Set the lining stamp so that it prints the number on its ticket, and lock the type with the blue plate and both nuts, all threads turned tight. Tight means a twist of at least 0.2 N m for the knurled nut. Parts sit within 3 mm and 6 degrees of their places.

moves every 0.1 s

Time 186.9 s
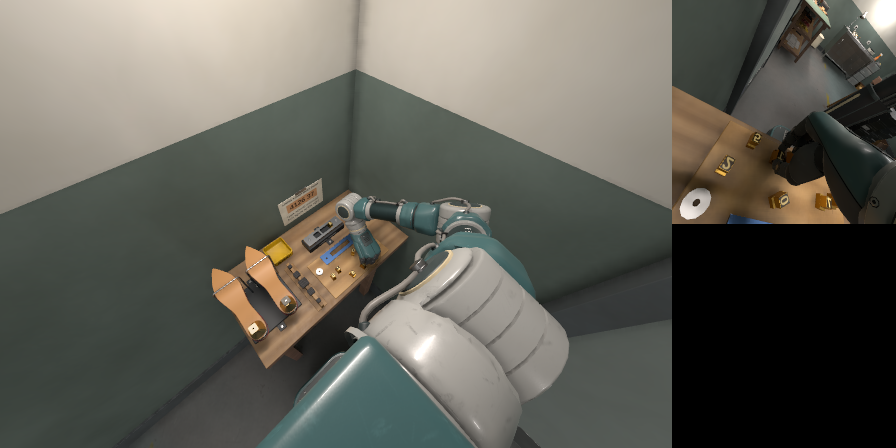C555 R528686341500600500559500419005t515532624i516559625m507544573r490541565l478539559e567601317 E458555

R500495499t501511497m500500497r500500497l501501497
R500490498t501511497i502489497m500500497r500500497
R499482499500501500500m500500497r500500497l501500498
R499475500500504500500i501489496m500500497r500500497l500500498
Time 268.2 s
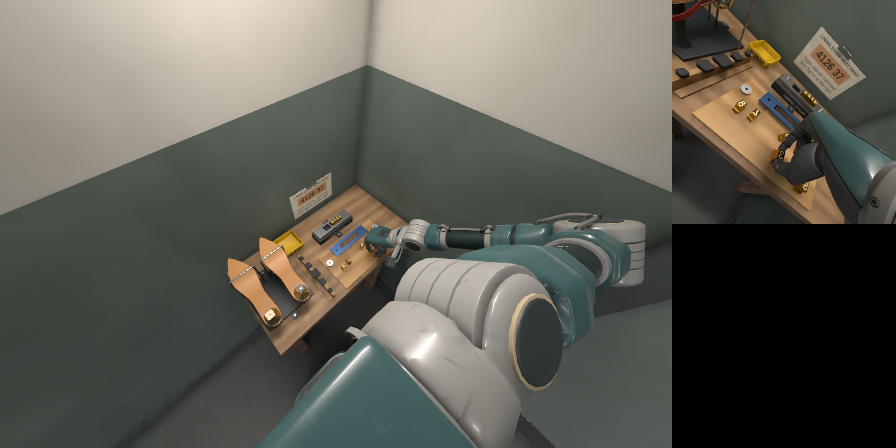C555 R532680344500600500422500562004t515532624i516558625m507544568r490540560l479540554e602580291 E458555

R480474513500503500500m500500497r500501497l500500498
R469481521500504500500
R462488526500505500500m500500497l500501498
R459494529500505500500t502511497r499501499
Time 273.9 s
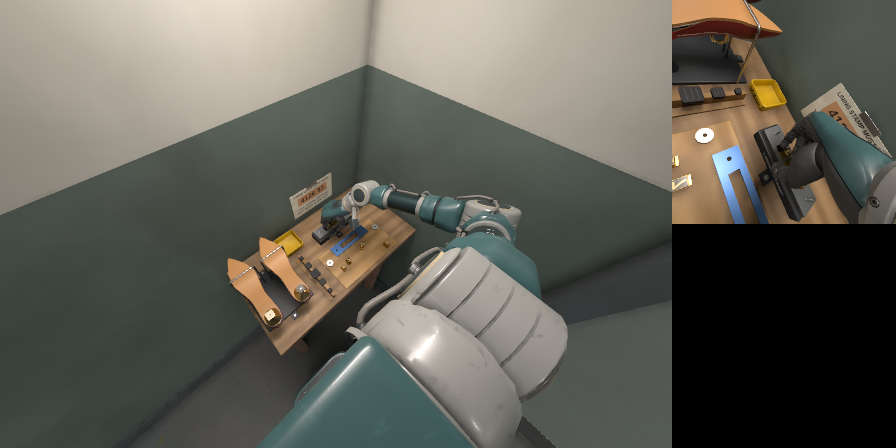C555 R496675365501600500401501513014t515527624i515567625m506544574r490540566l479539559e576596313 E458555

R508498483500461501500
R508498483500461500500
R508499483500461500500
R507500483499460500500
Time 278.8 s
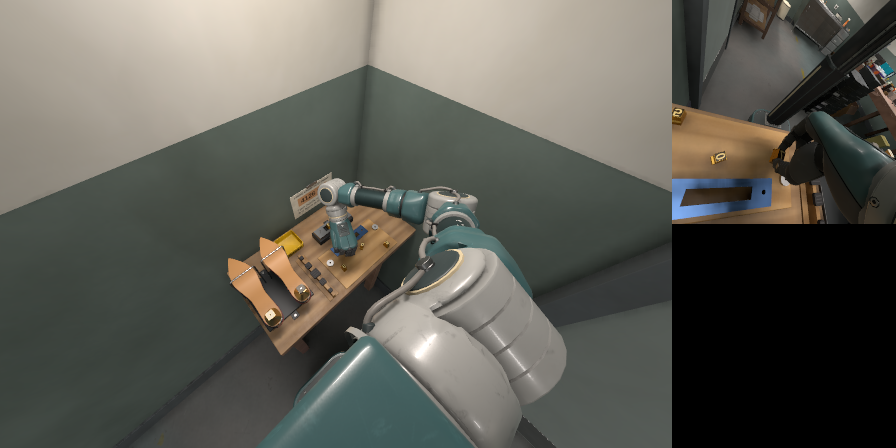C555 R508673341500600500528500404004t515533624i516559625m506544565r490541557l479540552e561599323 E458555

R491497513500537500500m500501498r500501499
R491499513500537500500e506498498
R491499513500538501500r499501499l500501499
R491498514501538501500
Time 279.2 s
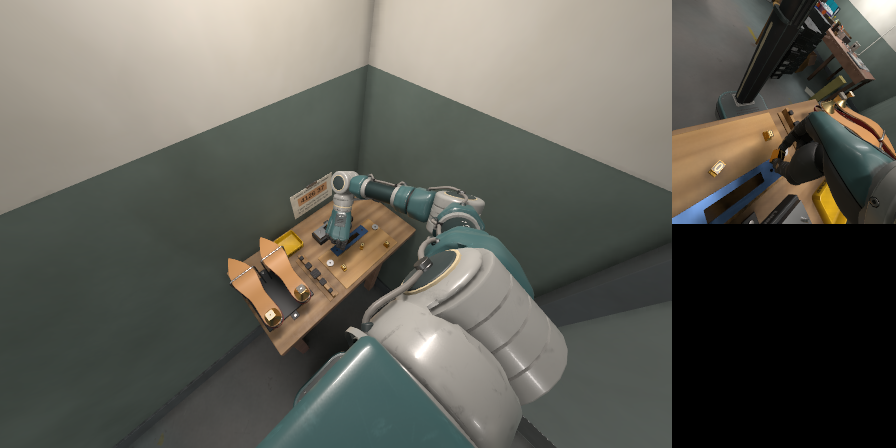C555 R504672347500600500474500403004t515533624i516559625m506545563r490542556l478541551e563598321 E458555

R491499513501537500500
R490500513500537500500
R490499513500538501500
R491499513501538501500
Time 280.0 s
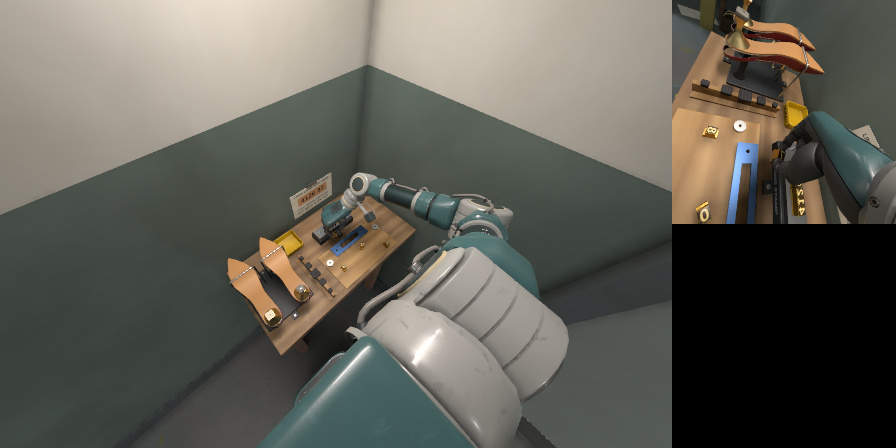C555 R496673359501600500403501478004t515533624i516559625m506545563r490542556l478542551e574597315 E458555

R490499513500538501500e511493496
R490499512500538501500e508494498
R491500512501538500500e505497498
R490499512501538500500e501505495
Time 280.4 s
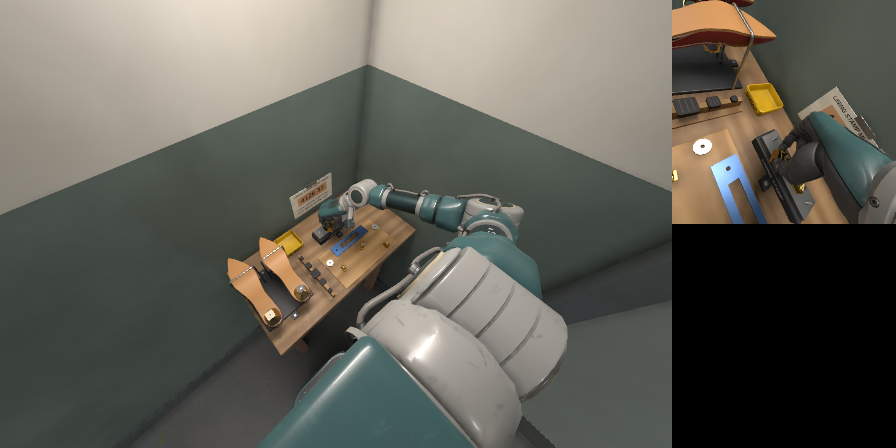C555 R493673365501600500405501531004t515533624i516559625m506545563r490542556l478542551e577595314 E458555

R489499512500537500500e495516491
R489499511500536501500
R492499509500530500500
R495499507501522500500
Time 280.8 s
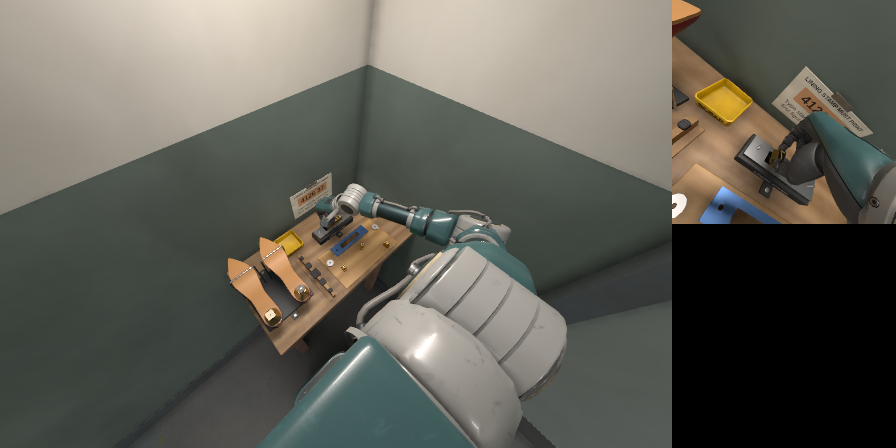C555 R489673370500600499429500570004t515533624i516559625m506545563r490542556l478542551e574604309 E458555

R497500504501512500500
R499501500500505500500
R501501499
R500501499
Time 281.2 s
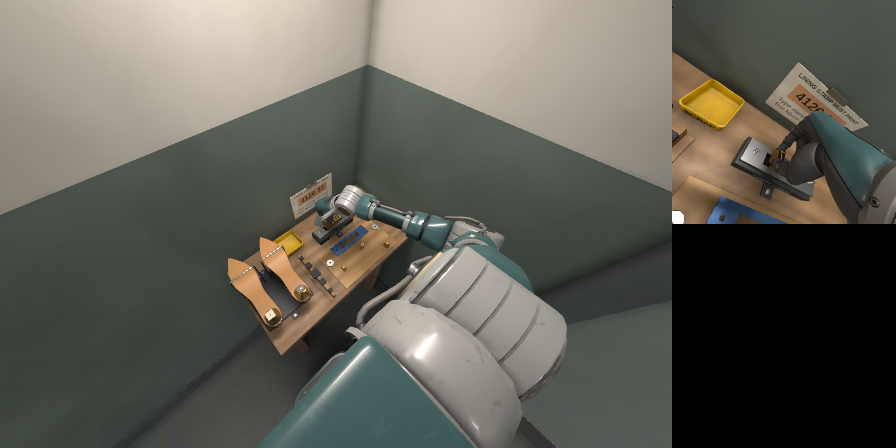C555 R489673371500600500434500575004t515533624i516559625m506545563r490542556l478542551e572607307 E458555

hold
hold
hold
R500499498501500500500
R500500497502501500500
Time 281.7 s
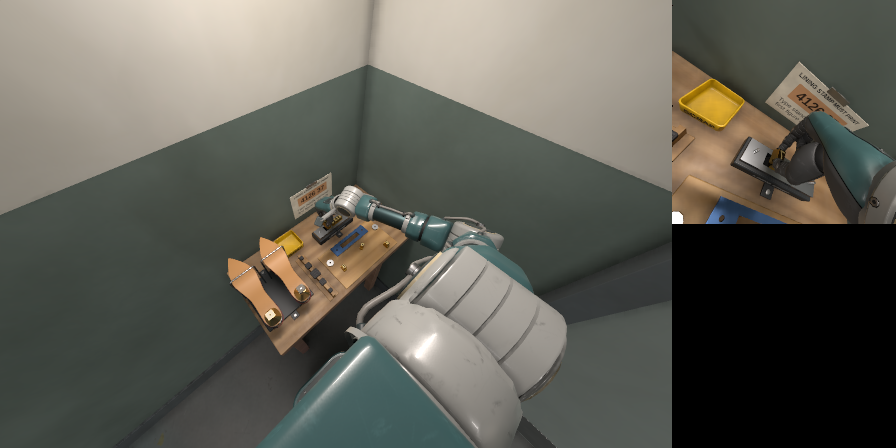C555 R489673371500600500434500575004t515533624i516559625m506545563r490542556l478542551e572607307 E458555

R500501497502501500500
R500503497
R500505498501500500500
R500506498
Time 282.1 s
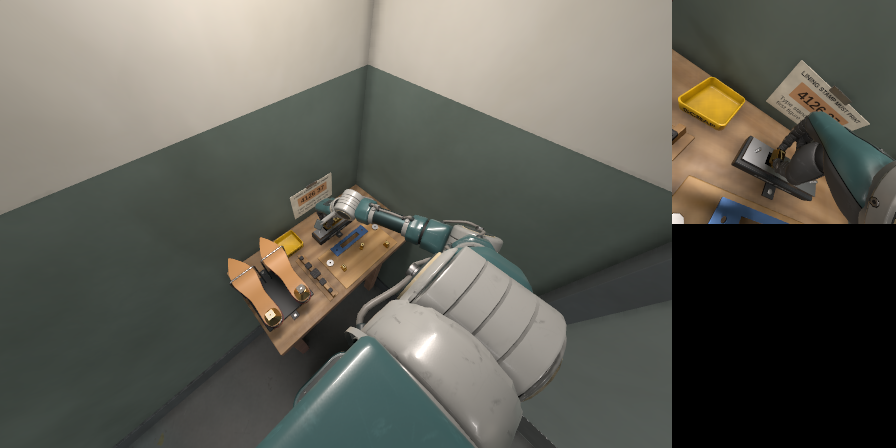C555 R489675371500600502435498576004t515533624i516559625m506545563r490542556l478542551e572609306 E458555

R500505499
R500504499
R500504499
R500505498
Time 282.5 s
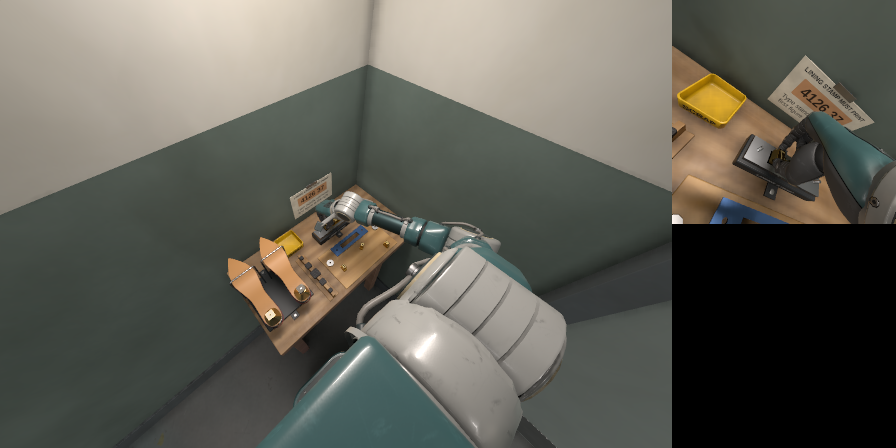C555 R489677371500600502435498576004t515533624i516559625m506545563r490542556l478542551e571610305 E458555

R500505498
R500505499
R500505499
R500505499
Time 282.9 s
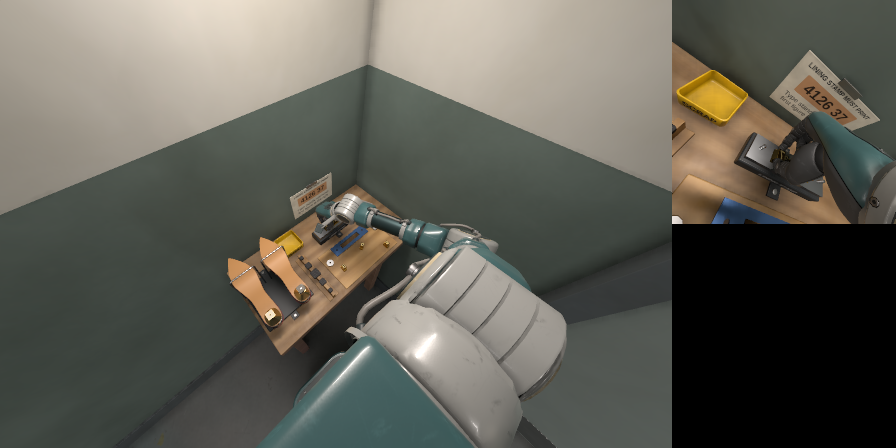C555 R489680371500600502435498576004t515533624i516559625m506545563r490542556l478542551e570611305 E458555

R500504499
R501502499
R500501499
hold
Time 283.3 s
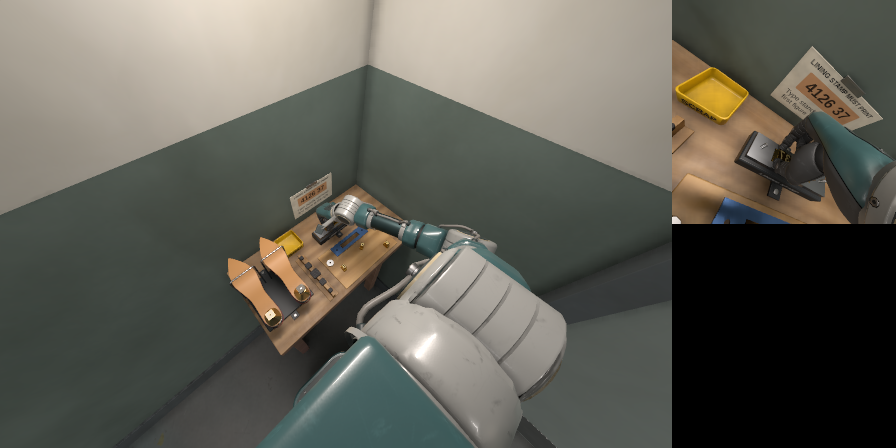C555 R489681371500600502435498576004t515533624i516559625m506545563r490542556l478542551e570611305 E458555

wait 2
Rt501507498i501494498r500501500
Rt500501500i500499500r500501500
Rt500499500i500501500r500499500
Rt500498500i500501500r500499500
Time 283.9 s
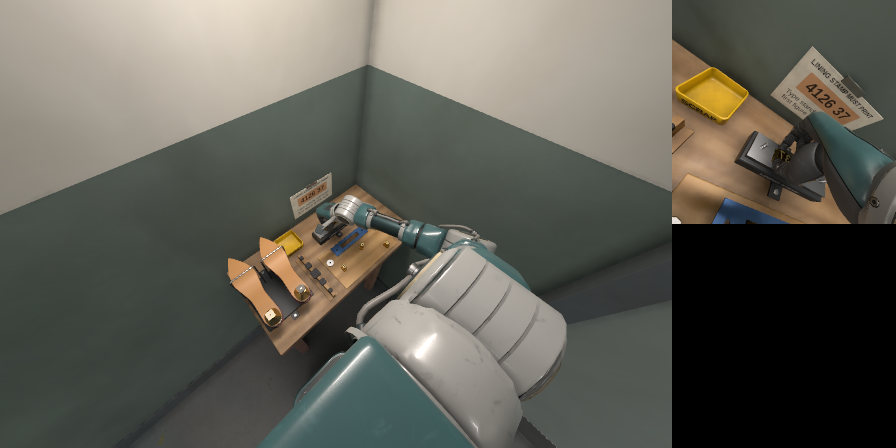C555 R489681371500600502435498576006t515532624i516561625m506545563r490542556l478542551e570611305 E458555

Rt500498500i500502500
Rt500498500i500502500
Rt500497500i499504500m500500501l500500501
Rm500501503r500498503
Rt500498500i500503500m500499506r500499506l501498505
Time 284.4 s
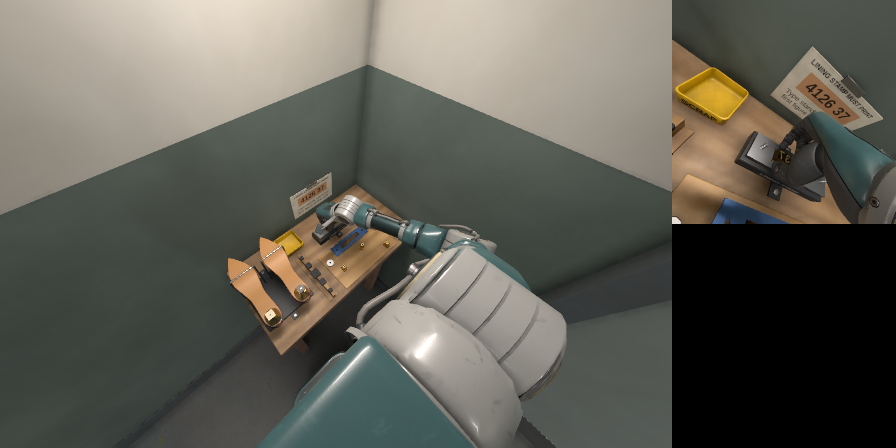C555 R489681371500600502435498576012t515528624i515565625m506545565r490541557l478541552e570611305 E458555

Rm500497506l501499503
R500498498t500499500m500499506r500500503l501498504
R500494498499500500500m500500505r500500502l501498503
R503489497498500500500t500497500i499502500m500500502r500500502
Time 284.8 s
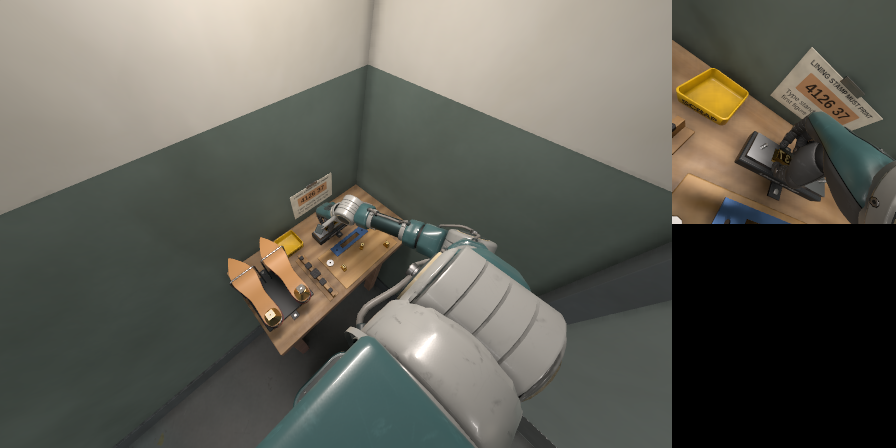C555 R489680371500600502435499576013t515527624i516567626m506544572r490540563l479539557e570611305 E458555

R509485495m500500502r500500502l500500502
R520487490499499500500t500496500i500504500r500500502
R532492485t500491500i500509500r500500502
R540497481500498500500t500488500i500512500l500501501
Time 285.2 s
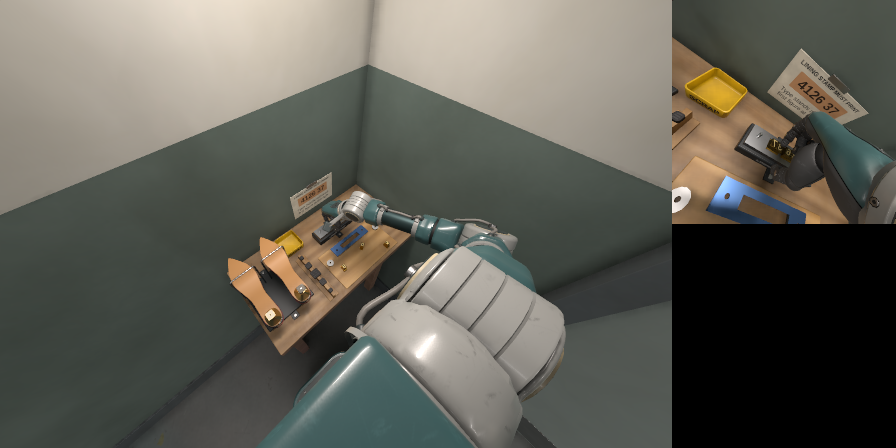C555 R497676368500600500434500575021t515522624i515572626m506543574r490540565l479539559e579604304 E458555

R542500479
R536504482
R524510488500499500500
R512513494
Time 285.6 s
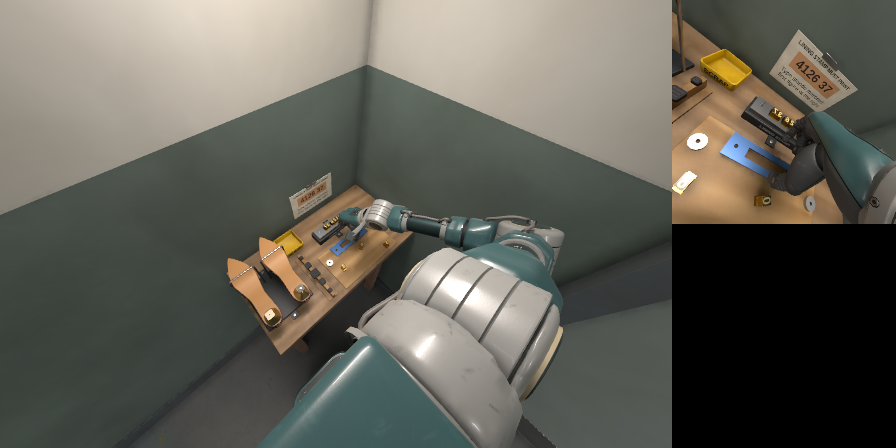C555 R511678361499600500433499574034t515513624i515581626m506543574r490540566l478539559e589595300 E458555

R504512497
R500509498
hold
hold
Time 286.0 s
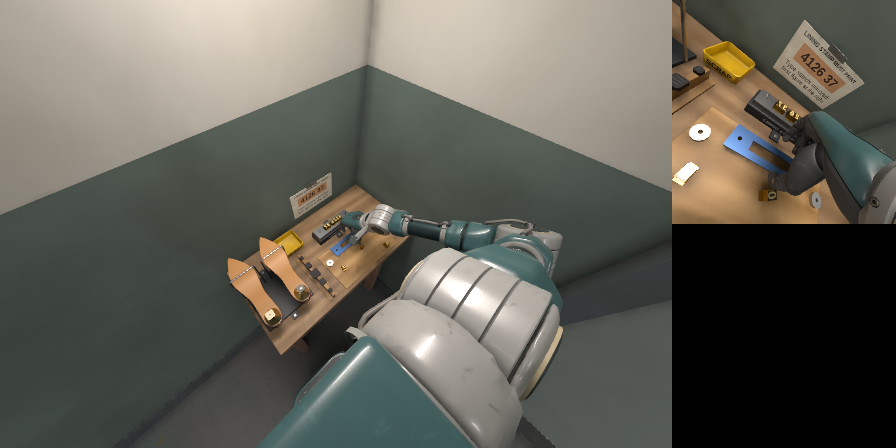C555 R512682361500600500433500574035t515513624i515581626m506543574r490540566l478539559e589597299 E458555

hold
R500500499
R501502500
R501504500
R501505499
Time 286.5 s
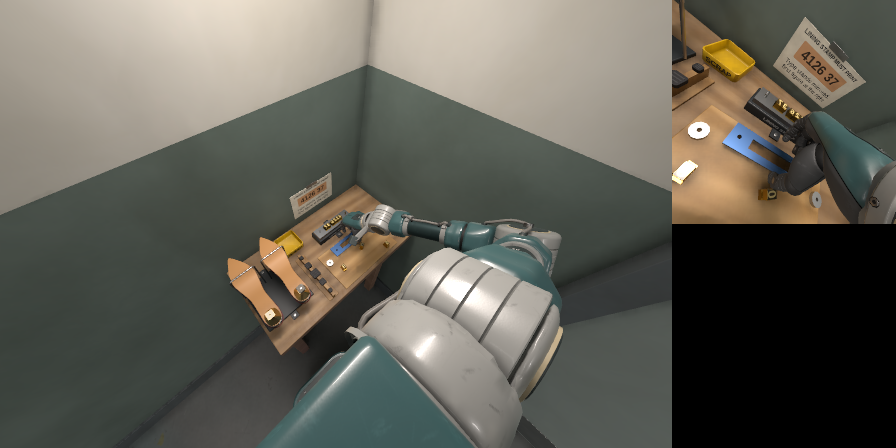C555 R513683361500600500432500574035t515513624i515581626m506543574r490540566l478539559e588597299 E458555

R500505499
R500505499
R499504499
R499504498
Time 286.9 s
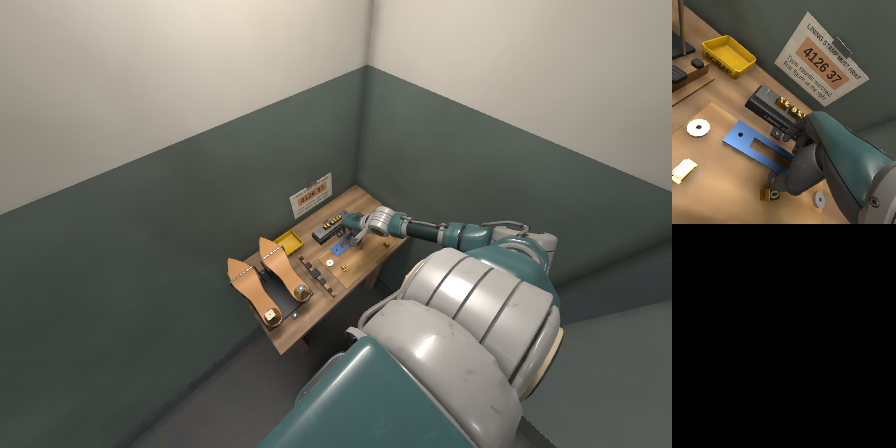C555 R513685361500600500433500574035t515513624i515581626m506543574r490540566l478539559e588598299 E458555

R500505498
R500505499
R500505499
R500504499
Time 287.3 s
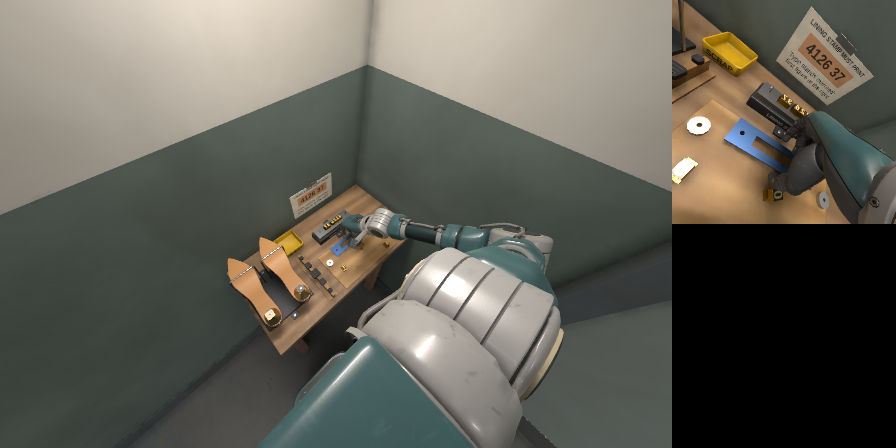C555 R513687361500600500432500574035t515513624i515581626m506543574r490540566l478539559e587600299 E458555

R500504499
R500504499
R499505498
R499505498
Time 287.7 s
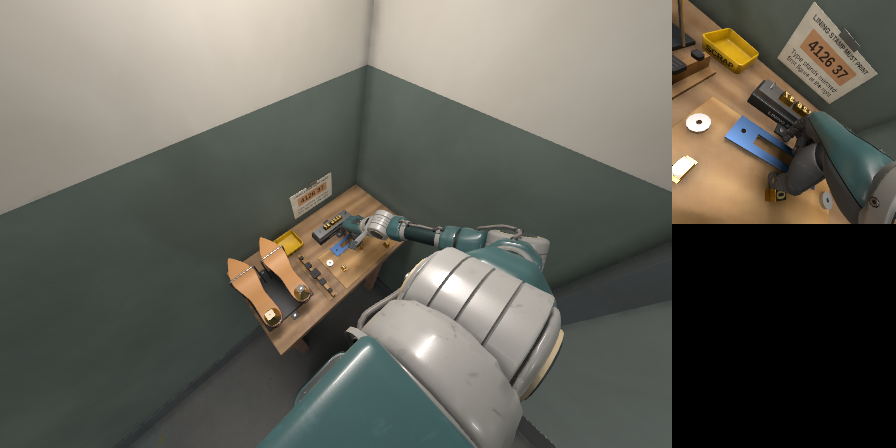C555 R513689361500600500432500574035t515513624i515581626m506543574r490540566l478539559e586601298 E458555

R500504499
R500503499
R500503499
R500499499
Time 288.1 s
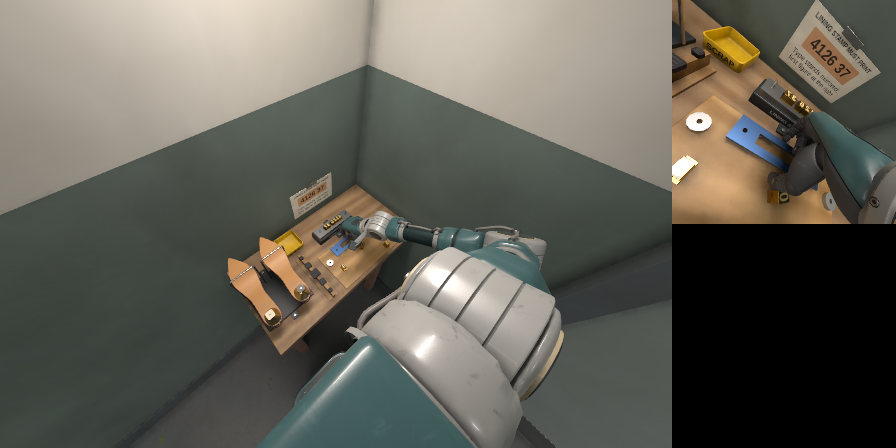C555 R512690361500600500432500574035t515512624i515581626m506543574r490540566l478539559e585602299 E458555

hold
hold
hold
hold
hold
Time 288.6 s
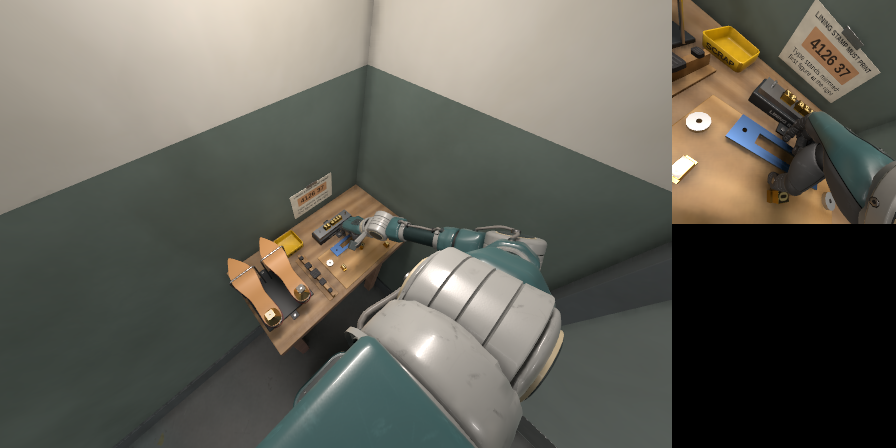C555 R513690361500600500432500574035t515512624i515581626m506543574r490540566l478539559e585601298 E458555

R500497498
R500495498t500504500i500497500
Rt500506500i500495500
Rt500506500i500495500
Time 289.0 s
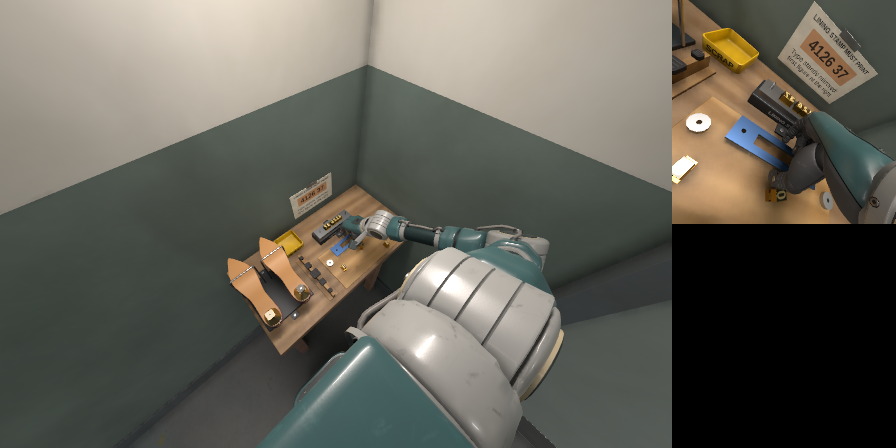C555 R513689361500600500432500574029t515517624i515577626m506543574r490540566l478539559e586601298 E458555

Rt500504500i500495500
Rt500503500i500494500
Rt500503500i500494500
Rt501500500i500498499
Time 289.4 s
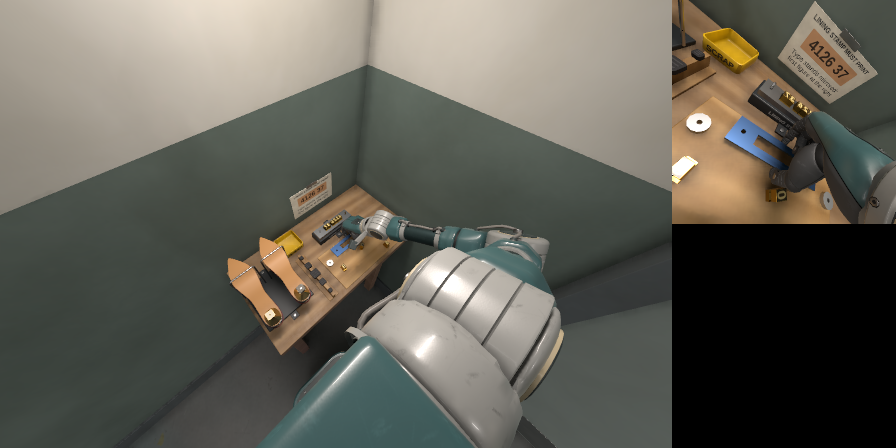C555 R513689361500600500432500574025t515519624i515573626m506543574r490540566l478539559e586601298 E458555

Rt501506499i501494498m500500499r500500499l501500499
Rt501512498i502488498m500500497r500500497l501500497
Rt501516497i502486497
R500498499m500500497r500500497l501500497
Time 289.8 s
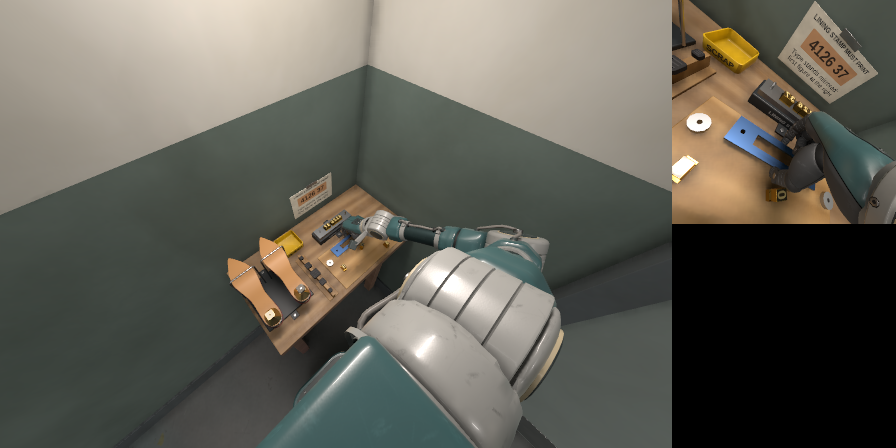C555 R513689361500600500432500574023t515520624i516572625m506544571r490540563l479539557e586601298 E458555

R500495499i501485497m500500497r500500497
R499491499m500500497l500500498
R499484498m500500497r500500497l500500498
R499478499
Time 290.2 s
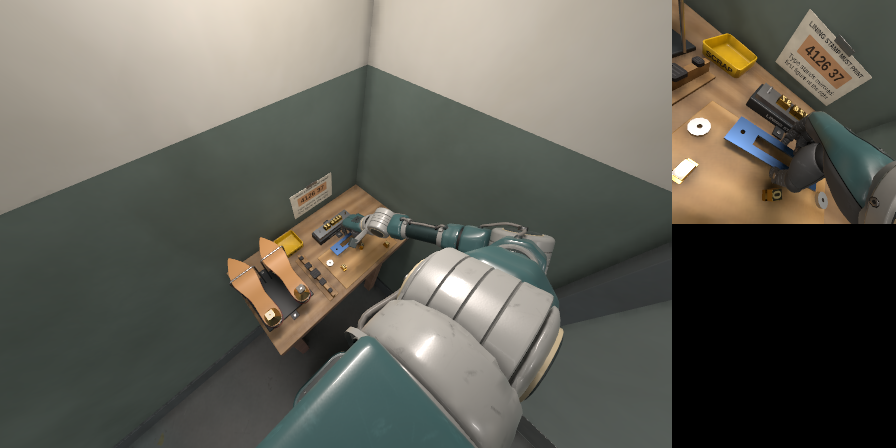C555 R513685361500600500433500574023t515520624i515572625m506544567r490540560l479540554e587599299 E458555

R497475502t501516497m500500497r500501497l500501498
R492477506
R483482515m500500497l500501498
R475488523
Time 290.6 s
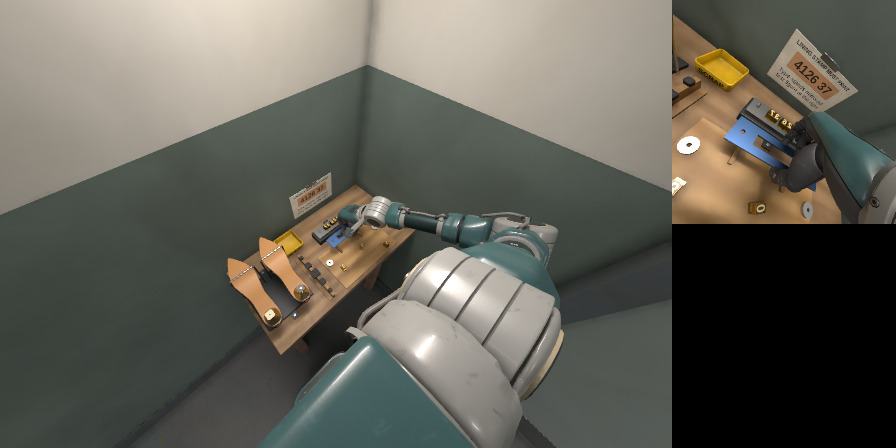C555 R508677366500600500432500574023t515520624i515572625m506544564r490541557l478541552e587595302 E458555

R470493528m500501498r500501499l500501499
R469497529
R475500523
R484501514500500500500t500515497r499501499
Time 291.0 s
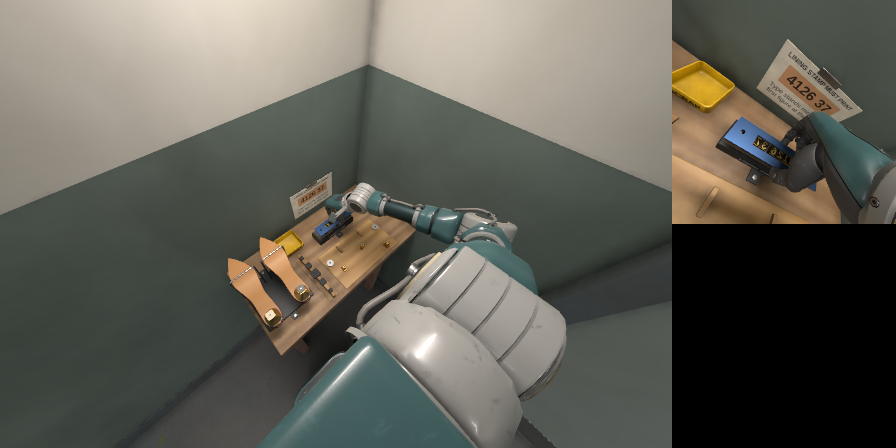C555 R497676376500600500432500574023t515520624i515572625m506545563r490541557l478542551e576602309 E458555

R493500505
hold
hold
hold
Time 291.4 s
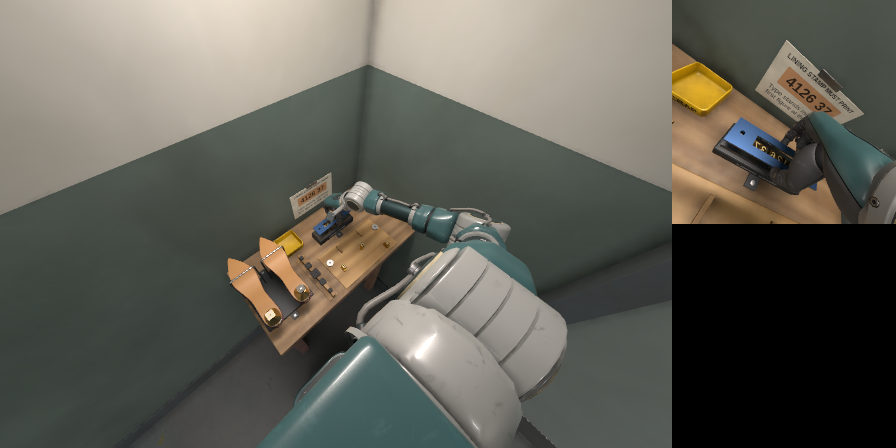C555 R496676377500600500432500574023t515520624i515572625m506545563r490542556l478542551e574603310 E458555

hold
R500500499499500501500
R501500500498501502500
R501501500498501503500
R500503499
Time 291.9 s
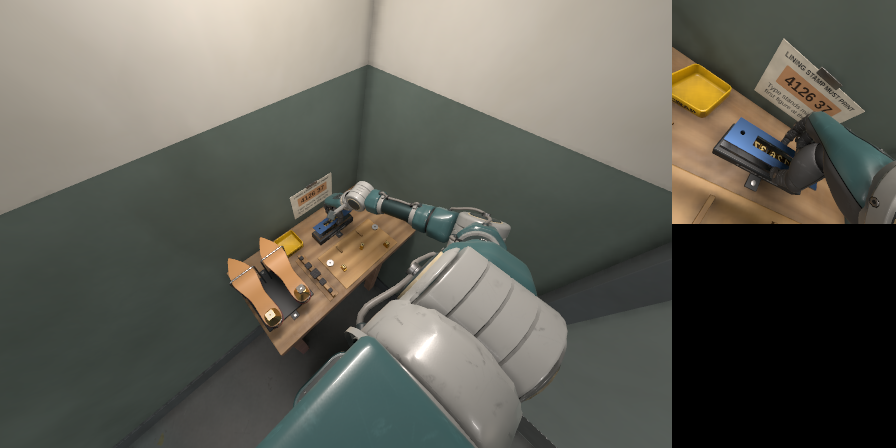C555 R496677378497600498433500574023t515520624i515572625m506545563r490542556l478542551e574603310 E458555

R500504499
R499503499
R499502499
R500502498
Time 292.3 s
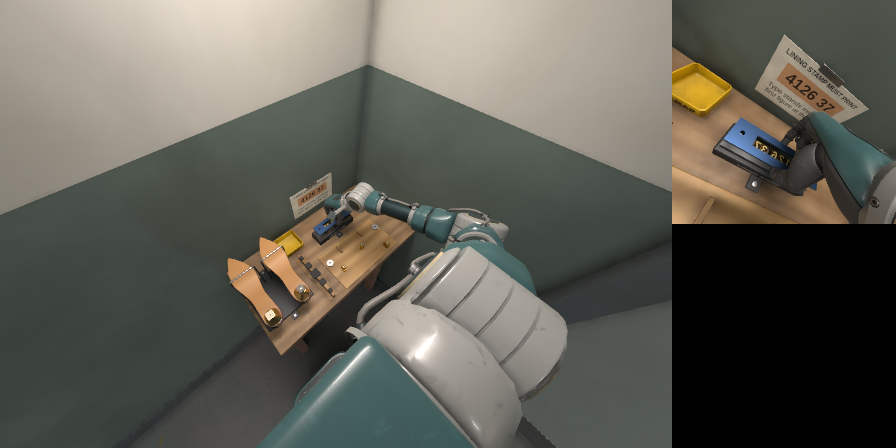C555 R496678378497600497433500574023t515520624i515572625m506545563r490542556l478542551e573603310 E458555

R500502498
R500502498
R500502498
R500503499
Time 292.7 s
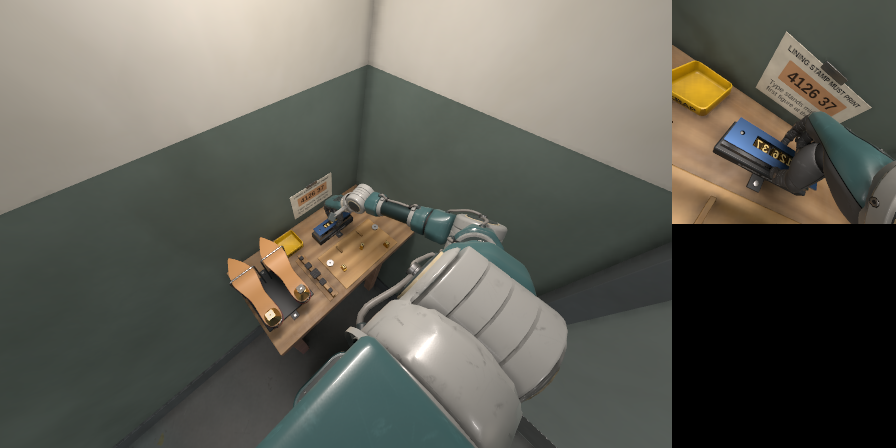C555 R496680378497600497433500574023t515520624i515572625m506545563r490542556l478542551e573604310 E458555

R500503498
R500503498
R500503498
R500504499t502515497r500501500
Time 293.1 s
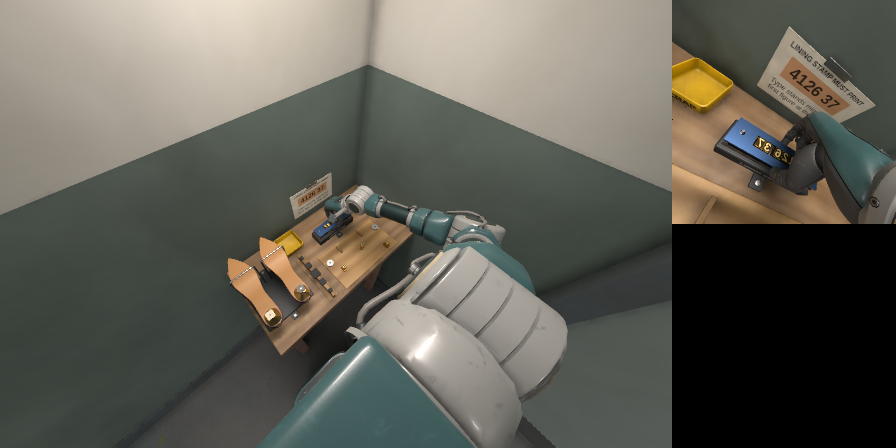C555 R496682378497600497433500574023t515520624i515572625m506545563r490542556l478542551e572605309 E458555

R499503499
R500503499
R500502498
hold
